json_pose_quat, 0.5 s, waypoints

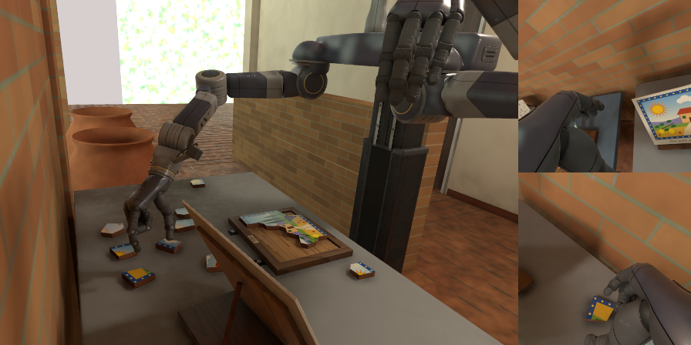R 630 38 87, -9 30 -95, 96 29 0, 39, tips 15 10 125, 15 84 125, 6 44 75, -10 40 66, -21 39 60. L 403 408 443, 0 0 -100, -87 -50 0, 96, tips 15 12 123, 21 -106 124, 4 -106 125, -13 -107 122, -28 -104 102. Base. Camera 775 720 475, -47 -82 -32, -87 48 6
{"right": {"position": [0.630, 0.038, 0.087], "rotation": [0.126, -0.589, -0.793, -0.094], "gripper": 0.039, "thumb": [0.015, 0.010, 0.125], "index": [0.015, 0.084, 0.125], "middle": [0.006, 0.044, 0.075], "ring": [-0.010, 0.040, 0.066], "little": [-0.021, 0.039, 0.060]}, "left": {"position": [0.403, 0.408, 0.443], "rotation": [0.001, -0.866, 0.500, -0.001], "gripper": 0.096, "thumb": [0.015, 0.012, 0.123], "index": [0.021, -0.106, 0.124], "middle": [0.004, -0.106, 0.125], "ring": [-0.013, -0.107, 0.122], "little": [-0.028, -0.104, 0.102]}, "base": [0.000, 0.000, 0.000]}

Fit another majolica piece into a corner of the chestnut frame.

{"right": {"rotation": [0.125, -0.588, -0.793, -0.093], "index": [0.015, 0.083, 0.125], "middle": [0.006, 0.044, 0.074], "ring": [-0.010, 0.040, 0.065]}, "left": {"rotation": [0.000, -0.866, 0.500, -0.002]}, "base": [0.055, -0.081, 0.142]}
